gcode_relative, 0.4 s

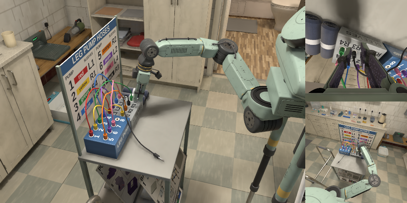R 763 -127 117, 23 9 -97, -31 95 2, 22. Camera 479 859 858, 17 -78 -60, -98 -20 -1

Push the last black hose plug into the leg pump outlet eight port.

G91 G1 X-38.8 Y27.2 Z22.0 A4.1 B12.4 C-7.6 S21.8
